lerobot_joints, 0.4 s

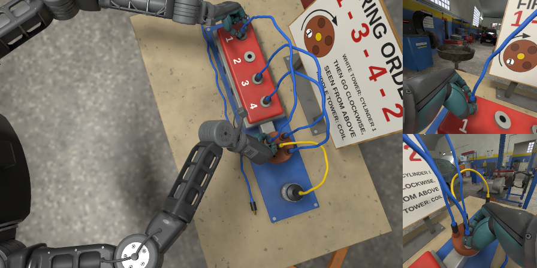R joints 93 20 -105 67 -135 73 -38, 782 -167 976, 58 19 -79, 35 -94 3, 4, tips 18 33 124, 17 59 125, 7 46 62, -10 43 55. L joints 81 31 -84 60 53 -40 91, 824 204 968, 39 -51 -77, -82 -57 -3, 7, tips 17 -32 123, 18 -62 125, 7 -45 63, -10 -44 55. Torso joints 298. Base. Camera 541 -216 1956, 5 14 -99, 95 -32 0
{"right_j1.pos": 93.2, "right_j2.pos": 20.4, "right_j3.pos": -104.9, "right_j4.pos": 66.9, "right_j5.pos": -135.2, "right_j6.pos": 72.9, "right_j7.pos": -38.5, "right_grip.pos": 4, "right_thumb_x.pos": 18.3, "right_thumb_y.pos": 33.1, "right_thumb_z.pos": 124.1, "right_index_x.pos": 16.7, "right_index_y.pos": 59.2, "right_index_z.pos": 125.3, "right_middle_x.pos": 6.6, "right_middle_y.pos": 45.5, "right_middle_z.pos": 62.5, "right_ring_x.pos": -10.2, "right_ring_y.pos": 43.2, "right_ring_z.pos": 55.3, "left_j1.pos": 80.5, "left_j2.pos": 31.3, "left_j3.pos": -84.1, "left_j4.pos": 59.5, "left_j5.pos": 52.5, "left_j6.pos": -39.8, "left_j7.pos": 91.1, "left_grip.pos": 7, "left_thumb_x.pos": 17.0, "left_thumb_y.pos": -32.0, "left_thumb_z.pos": 123.0, "left_index_x.pos": 18.0, "left_index_y.pos": -61.9, "left_index_z.pos": 125.5, "left_middle_x.pos": 6.9, "left_middle_y.pos": -45.1, "left_middle_z.pos": 63.0, "left_ring_x.pos": -9.8, "left_ring_y.pos": -43.6, "left_ring_z.pos": 55.5, "t1.pos": 298.3, "forward.pos": 0.0, "left.pos": 0.0, "turn_left.pos": 0.0}

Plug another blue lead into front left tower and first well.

{"right_j1.pos": 92.3, "right_j2.pos": 21.2, "right_j3.pos": -105.7, "right_j4.pos": 69.2, "right_j5.pos": -135.8, "right_j6.pos": 73.5, "right_j7.pos": -36.9, "right_grip.pos": 0, "right_thumb_x.pos": 18.1, "right_thumb_y.pos": 62.3, "right_thumb_z.pos": 111.1, "right_index_x.pos": 21.1, "right_index_y.pos": 30.7, "right_index_z.pos": 111.3, "right_middle_x.pos": 6.5, "right_middle_y.pos": 45.6, "right_middle_z.pos": 62.5, "right_ring_x.pos": -10.2, "right_ring_y.pos": 43.2, "right_ring_z.pos": 55.2, "left_j1.pos": 80.3, "left_j2.pos": 32.7, "left_j3.pos": -86.7, "left_j4.pos": 62.2, "left_j5.pos": 51.5, "left_j6.pos": -39.3, "left_j7.pos": 94.4, "left_grip.pos": 0, "left_thumb_x.pos": 17.7, "left_thumb_y.pos": -58.4, "left_thumb_z.pos": 112.0, "left_index_x.pos": 20.3, "left_index_y.pos": -33.8, "left_index_z.pos": 112.6, "left_middle_x.pos": 6.8, "left_middle_y.pos": -45.2, "left_middle_z.pos": 63.0, "left_ring_x.pos": -9.8, "left_ring_y.pos": -43.7, "left_ring_z.pos": 55.5, "t1.pos": 296.1, "forward.pos": -0.1, "left.pos": 0.0, "turn_left.pos": 0.0}
